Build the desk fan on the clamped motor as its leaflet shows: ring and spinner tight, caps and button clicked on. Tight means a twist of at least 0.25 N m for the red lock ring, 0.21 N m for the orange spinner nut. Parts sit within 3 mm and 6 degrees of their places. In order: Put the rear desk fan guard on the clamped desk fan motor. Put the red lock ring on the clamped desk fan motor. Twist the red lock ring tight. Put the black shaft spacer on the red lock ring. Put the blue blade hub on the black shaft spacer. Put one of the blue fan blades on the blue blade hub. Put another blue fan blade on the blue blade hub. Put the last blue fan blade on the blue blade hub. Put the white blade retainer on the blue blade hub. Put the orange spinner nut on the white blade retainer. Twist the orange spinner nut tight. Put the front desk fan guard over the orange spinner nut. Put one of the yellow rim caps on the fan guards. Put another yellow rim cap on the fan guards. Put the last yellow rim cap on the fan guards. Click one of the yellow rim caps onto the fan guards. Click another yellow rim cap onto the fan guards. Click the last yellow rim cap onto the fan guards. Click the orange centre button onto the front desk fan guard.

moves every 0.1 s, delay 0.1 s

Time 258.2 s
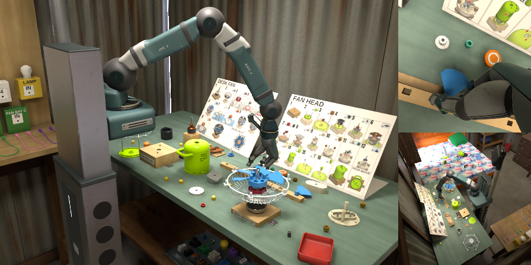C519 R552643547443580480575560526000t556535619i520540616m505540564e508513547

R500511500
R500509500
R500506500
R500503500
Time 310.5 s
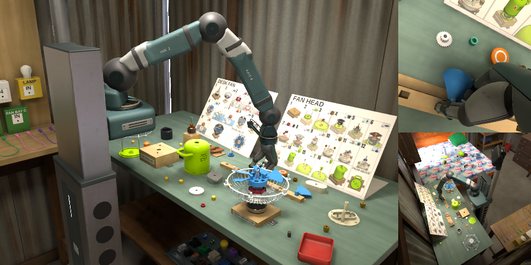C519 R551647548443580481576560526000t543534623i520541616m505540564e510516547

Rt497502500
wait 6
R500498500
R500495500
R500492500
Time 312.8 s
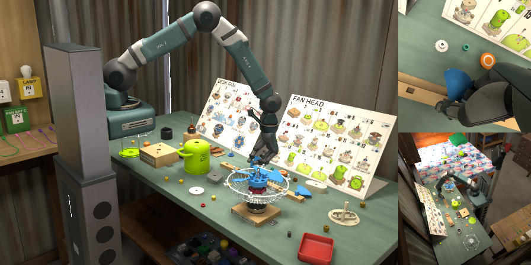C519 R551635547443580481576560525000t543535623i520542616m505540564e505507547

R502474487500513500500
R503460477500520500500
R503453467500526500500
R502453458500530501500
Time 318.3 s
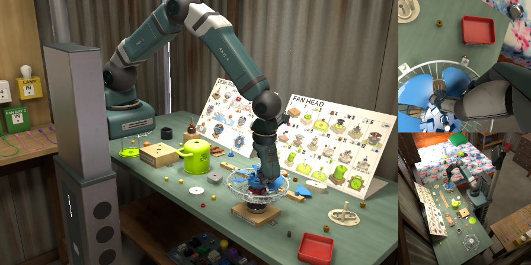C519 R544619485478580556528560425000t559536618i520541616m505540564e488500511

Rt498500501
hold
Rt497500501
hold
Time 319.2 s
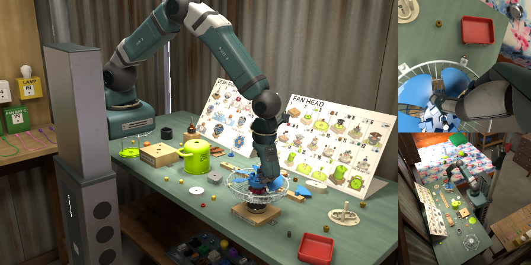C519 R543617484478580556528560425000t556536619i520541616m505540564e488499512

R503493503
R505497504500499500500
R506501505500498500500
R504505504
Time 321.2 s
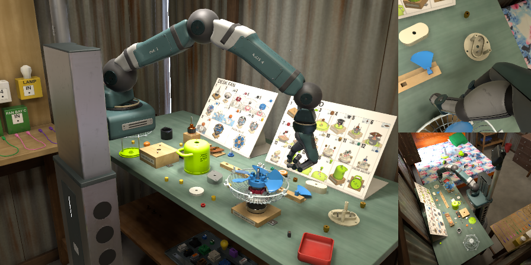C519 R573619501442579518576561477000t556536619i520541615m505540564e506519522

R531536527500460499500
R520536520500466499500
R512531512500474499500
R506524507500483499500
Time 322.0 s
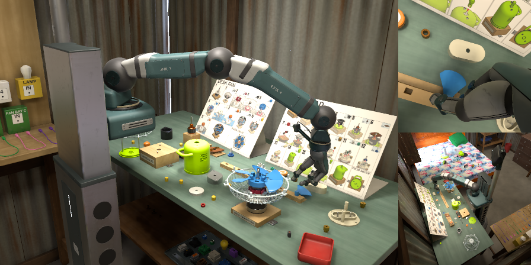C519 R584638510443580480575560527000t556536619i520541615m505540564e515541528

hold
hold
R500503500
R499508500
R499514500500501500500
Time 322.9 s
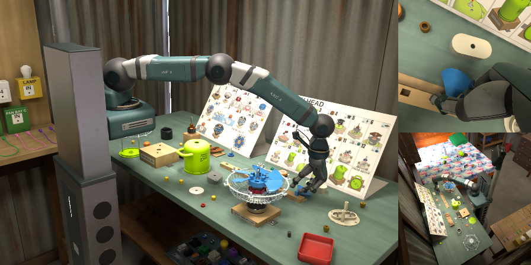C519 R584646510443580481575560526000t556536619i520541615m505540564e516547528

R500504500
hold
hold
hold
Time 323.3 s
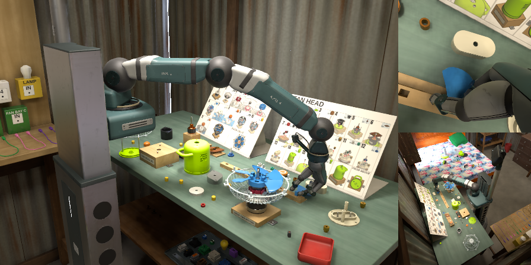C519 R584647510443580481576560526000t556536619i520541615m505540564e516548528

R499501501t497500501
R499501502
hold
Rt497499501
hold
Rt497500501
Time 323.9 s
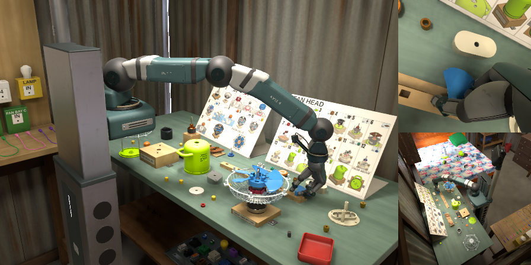C519 R583647510443580481576560526000t551535621i520541615m505540564e516548528

Rt496499501
Rt496498501
Rt496499501
Rt496500501
Rt496501501
Rt496501501
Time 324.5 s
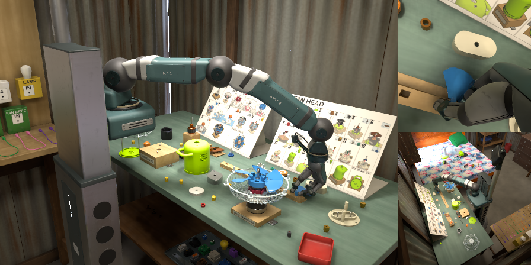C519 R583647510443580481575560526000t544534622i520541615m505540564e516548528

Rt496501501
hold
Rt496502500
Rt496503500
hold
Rt498502501
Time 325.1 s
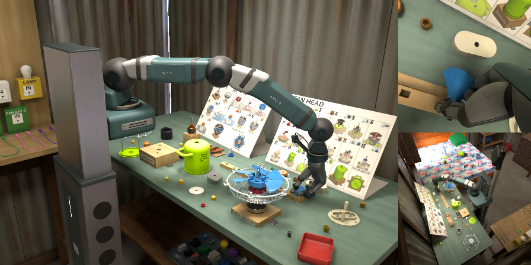C519 R583647510443580481575560526000t543534623i520542616m505540564e516548528

hold
hold
hold
hold
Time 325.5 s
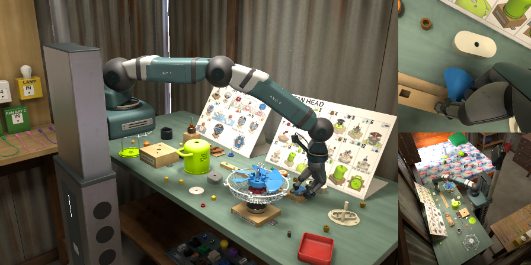C519 R583647510443580481575560526000t544534624i520542616m505540564e516547528

hold
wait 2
R500498501
R500495501
R500492501
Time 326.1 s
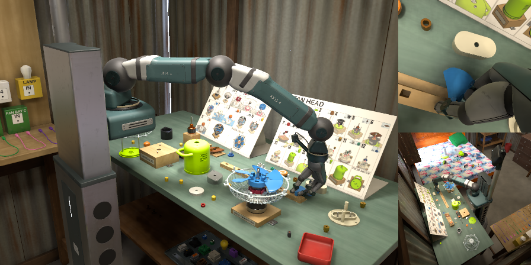C519 R583647510443580481575560526000t543534623i520543616m505540564e516547528

R500488501
R500486500
R500483499
R500481500
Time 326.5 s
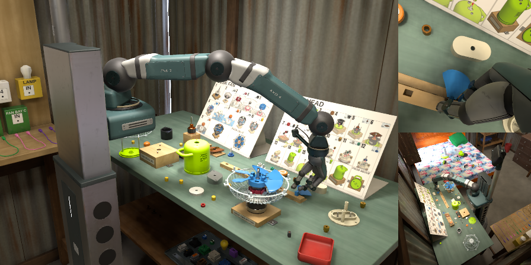C519 R583641510443580481576560526000t541536624i520542616m505540564e515542528

R499485500
R500491500
R500496500
hold
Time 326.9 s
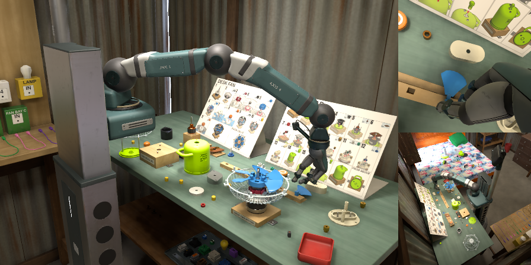C519 R583636510443580481576560526000t541536624i520542616m505540564e515538528

hold
R500496499500504500500
R499490497500510500500
R497479494500521500500
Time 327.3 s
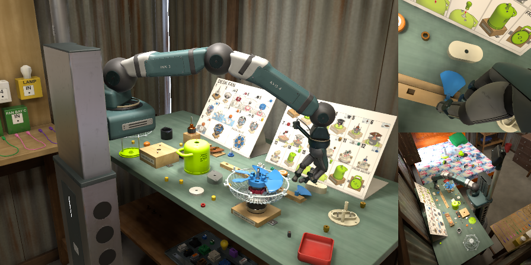C519 R583634510442580485577560520000t541536624i520542616m505540564e514537528

R495468491500532500500
R491460487500540500500
R486457484500545500500
R478461480500548500500
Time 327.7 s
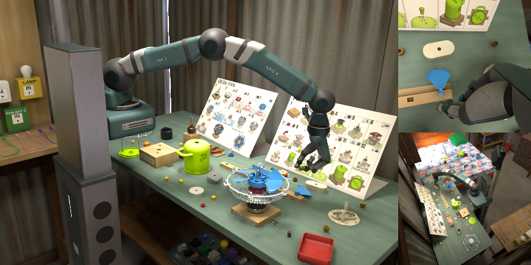C519 R579618506443580519576560475000t541536624i520542616m505540564e509522524

R470466475500550500500
R463475472500550500500
R457483471500551501500
R454490473501551501500
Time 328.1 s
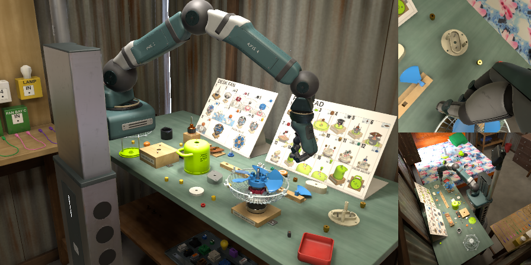C519 R565607496472580553538560429000t541536624i520542616m505540564e495503519

R452495475500551500500
R452500479500550500500
R454503483501548501500
R461508488501542501500
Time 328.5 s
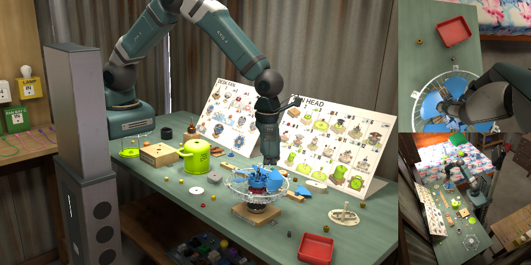C519 R546606487517580558479560423000t541536624i520542616m505540564e482491517

R469512492500536500500
R481514496500527500500
R490513499500518500500
R496510501500511501500
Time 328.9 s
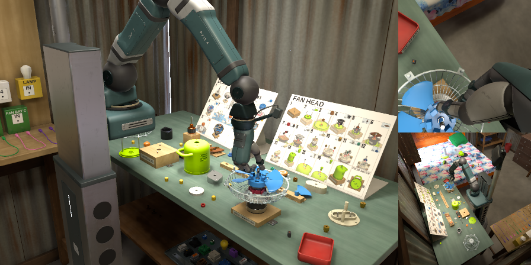C519 R537611484539580546449560439000t541536624i520542616m505540564e478488516

R498506501501505501500
R500503500500502500500
hold
hold
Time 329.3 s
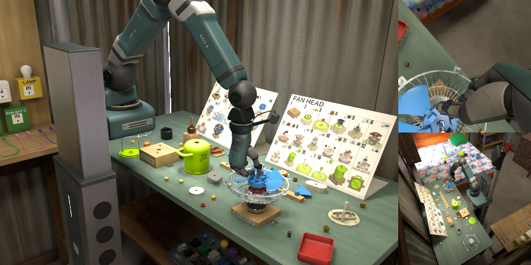C519 R537613484541580544445560442000t541536624i520542616m505540564e479489516

hold
R501498500500498500500
R503495501500495500500
R510491503500486500500
R519489505500475500500
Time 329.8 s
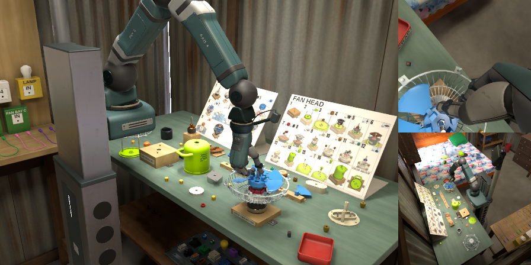C519 R538611485539580546449560438000t541536624i520542616m505540564e479489516

R530491508500463500500
R538494512500454500500
R542500516500450500500
R543505519500449500500
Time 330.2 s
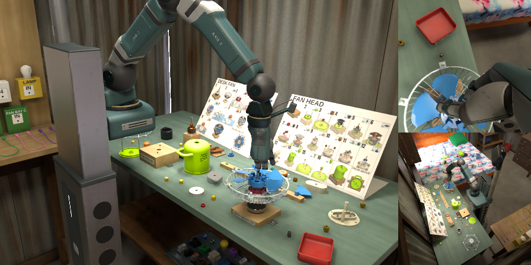C519 R550608489506580560492560421000t541536624i520542616m505540564e487495517

R544510521500448500500
R543515523500448500500
R540520525500448499500
R537525526500448499500
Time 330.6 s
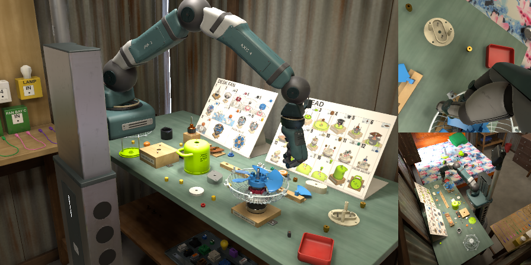C519 R567613498461579547551561439000t541536624i520542616m505540564e502511520

R532530525500449499500
R527534523500451499500
R520535519500456499500
R514533516500461499500
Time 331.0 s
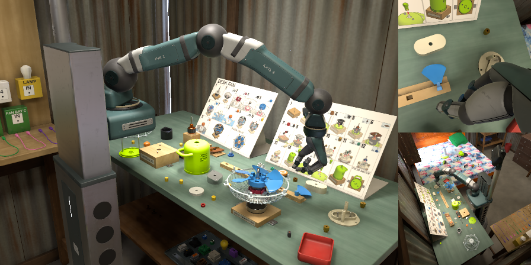C519 R580626507440579507579561491000t541536624i520542616m505540564e512531525

R509527511500470499500
R505521506500478499500
R502512503500487499500
R501506502500494500500
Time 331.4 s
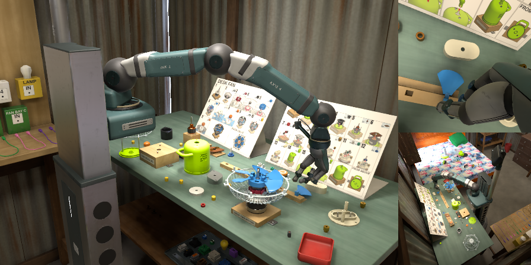C519 R583637510442580482576560524000t541536624i520542616m505540564e515540528

R500502501500498500500
R500501500
R500500499500500500500
hold
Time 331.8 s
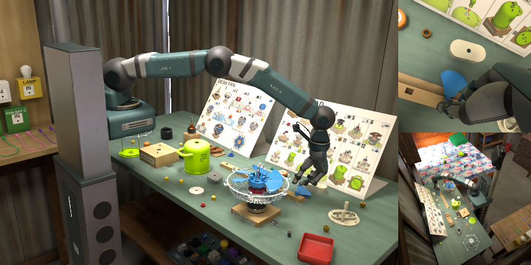C519 R584638510443580480575560526000t541536624i520542616m505540564e515540528

hold
Rt501500499
Rt508500498
hold
Rt507500498
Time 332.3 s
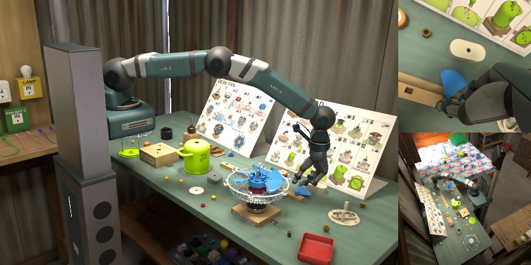C519 R584638510443580480575560526000t547536622i520542616m505540564e515540528

Rt504500498
Rt502500499
hold
hold
hold
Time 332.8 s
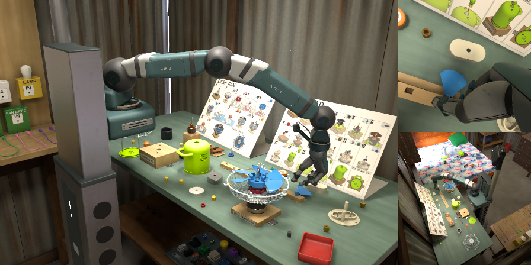C519 R584638510443580480575560526000t551536621i520542616m505540564e515540528

R500504500
R500509500
R500514500
R500517500
R499516500
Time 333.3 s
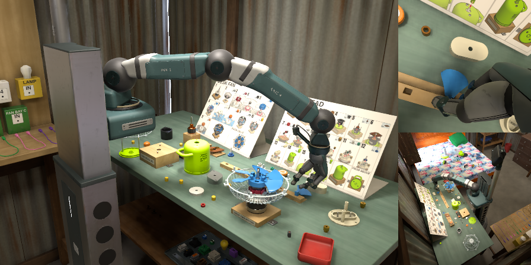C519 R584642510443580480575560526000t551536621i520542616m505540564e516545528

R500511500
R500507500
R500504500
hold
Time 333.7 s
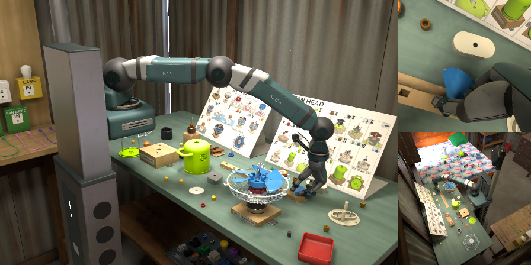C519 R584647510443580480575560526000t551536621i520542616m505540564e516548528

hold
hold
R499500501t500498500
hold
R499500501
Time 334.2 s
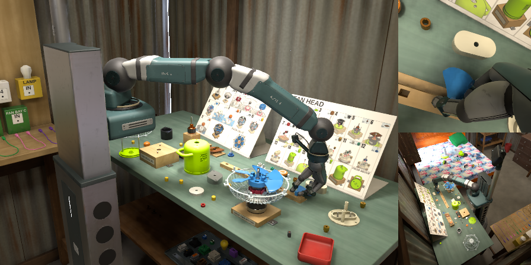C519 R583647510443580480575560526000t551535621i520542616m505540564e516548528

Ri500499500
hold
Rt500501500
Rt496499501
Rt496498501
Rt496500501
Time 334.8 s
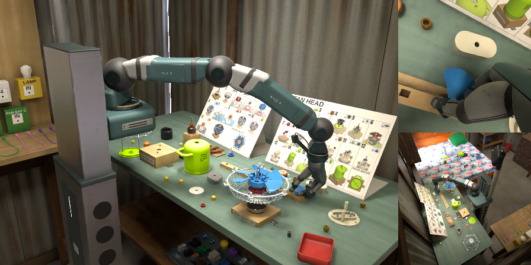C519 R583647510443580480575560526000t549534621i520541616m505540564e516547528

Rt496502501
Rt496502501
Rt496502501
Rt496501501
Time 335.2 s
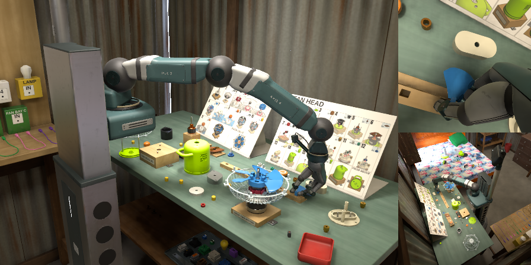C519 R583647510443580480575560526000t545534622i520541616m505540564e516547528

hold
Rt496501501
hold
hold
hold
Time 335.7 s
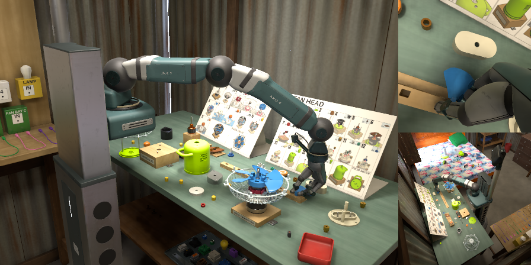C519 R583647510443580480575560526000t544534623i520541616m505540564e516547528

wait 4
R500499501
R500497501
R500494500
R500493500
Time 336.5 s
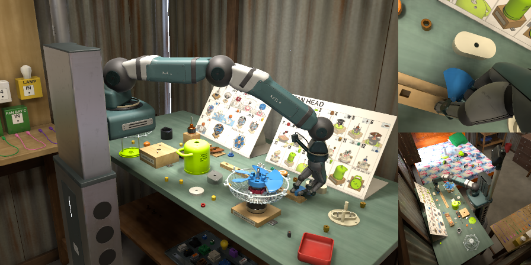C519 R583646510443580480575560526000t543534623i520542616m505540564e516546528

R500492500
R499491500t496501500
R499488500
R500484500
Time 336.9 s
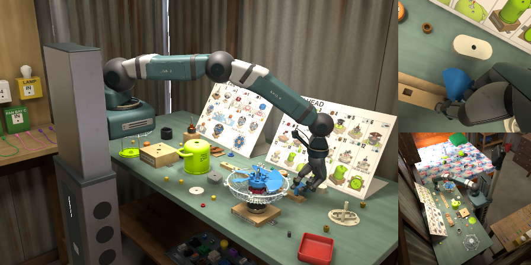C519 R583642510443580480575560526000t542533623i520542616m505540564e515543528

R500483500t497503500
R500486500t497505499
R500492500
hold
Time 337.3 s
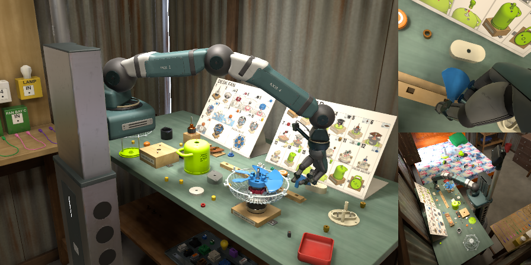C519 R583636510443580480575560526000t542535623i520542617m505540564e515539528

R500499500
hold
hold
R500504500
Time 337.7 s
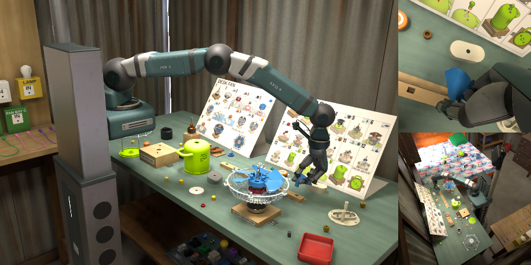C519 R583636510443580480575560526000t542535622i520542617m505540564e515538528

R501509500
R502514500
R502516500
R501514500
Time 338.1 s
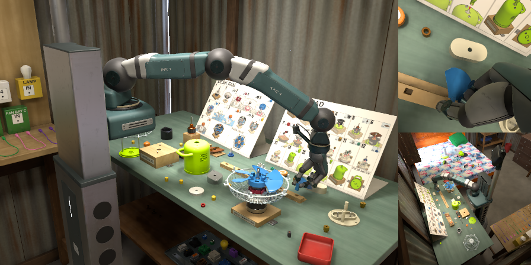C519 R584641510443580480575560526000t542535622i520542617m505540564e516544528

R500510499
R500505499
R501503499
R501502500
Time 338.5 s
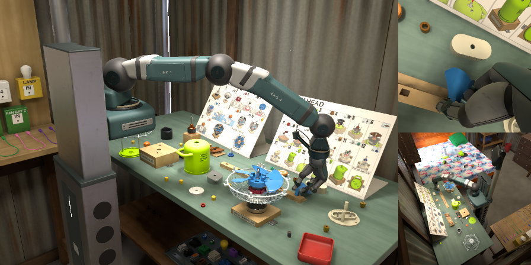C519 R584644510443580480575560526000t542535622i520542617m505540564e516547528

R500502500
R500501500
R500501500
hold
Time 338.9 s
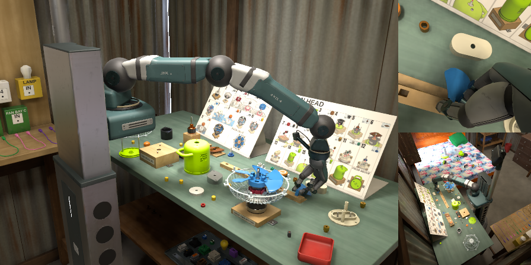C519 R584645510443580480575560526000t542535622i520542617m505540564e516547528

hold
hold
R499500500
hold
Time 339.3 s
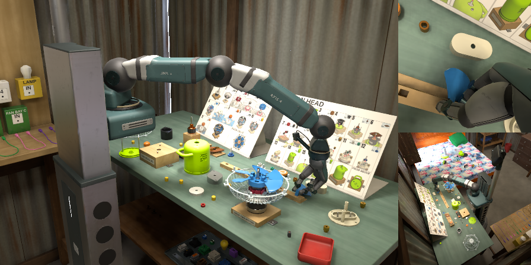C519 R584645510443580480575560526000t542535622i520542617m505540564e516547528

R498501501
R498503501
R499504501
R500505501
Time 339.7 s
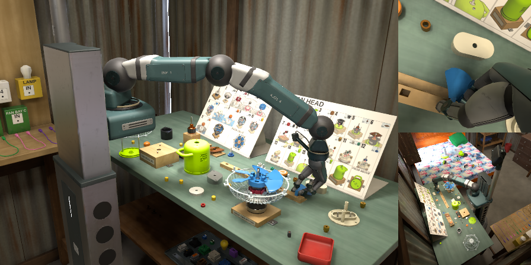C519 R584646510443580480575560526000t543535622i520542616m505540564e516547528

R500504501t497503500
R499503500
Rt498502500i500501500
hold
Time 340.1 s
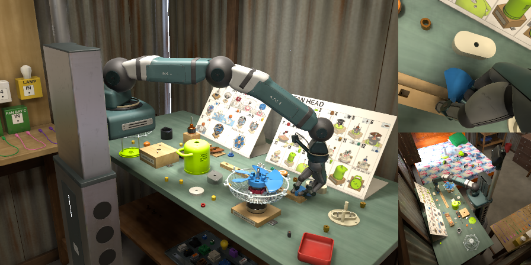C519 R584647510443580480575560526000t543535622i520541616m505540564e516548528

hold
Rt501501500
hold
Rt501502500
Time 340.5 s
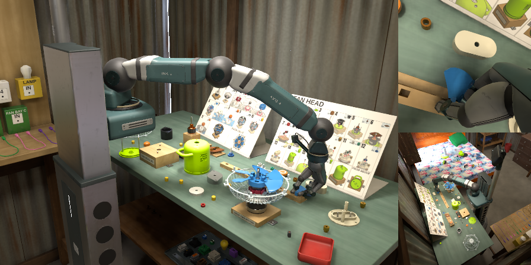C519 R583647510443580480575560526000t544534622i520542616m505540564e516548528

hold
Rt501502500
Rt501501500
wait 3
R500500501t512501496
hold
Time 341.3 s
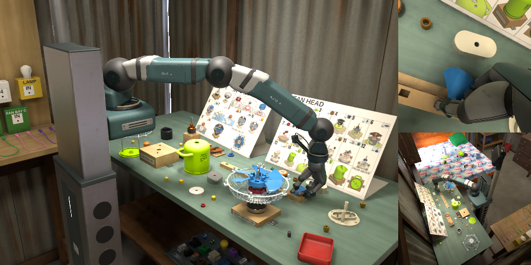C519 R583647510443580480575560526000t548536622i520542616m505540564e516548528

Rt511501496
R500500500t503501499
Rt499500500
Rt498500501i500499500
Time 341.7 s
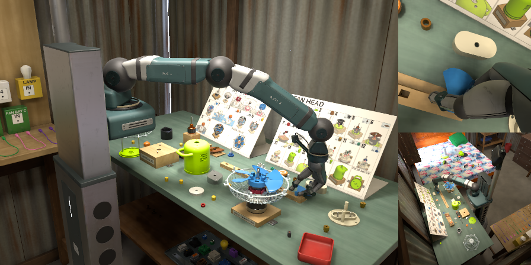C519 R584648510443580480575560526000t558537619i520542616m505540564e516548528

Rt498500501
R500499500500502500500
R501499500500504500500t498500501
hold
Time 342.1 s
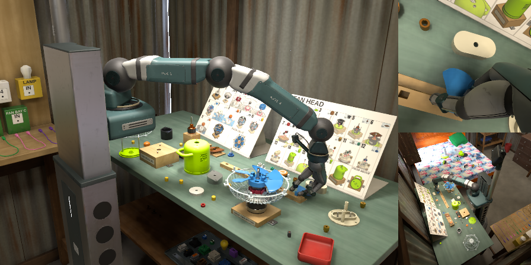C519 R584647510443580482576560524000t556536620i520541616m505540564e516548528

Rt498500500
Rt498500500
hold
Rt496498502
hold
Rt496498502
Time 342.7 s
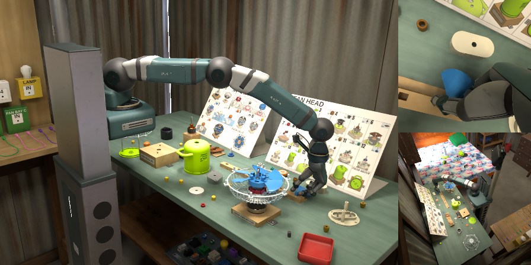C519 R584647510442580482576560524000t552535621i520541616m505540564e516548528

Rt496498501
Rt496498501
Rt496498501
Rt496498501
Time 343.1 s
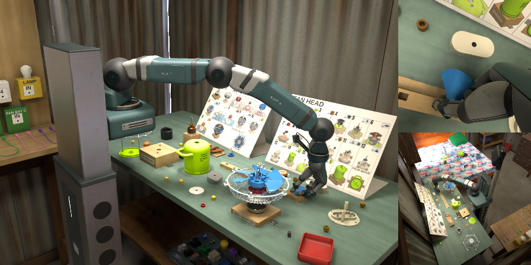C519 R584647510442580482576560524000t546533623i520541616m505540564e516548528

Rt496500501
Rt496501501
Rt496503500
Rt496504500
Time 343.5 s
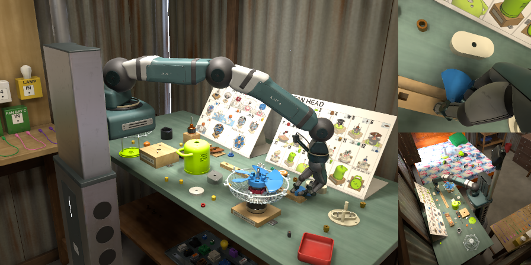C519 R584647510442580482576560524000t543533624i520541616m505540564e516548528

hold
Rt497504500
R500500500
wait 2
R500500500
hold
R500499500
hold
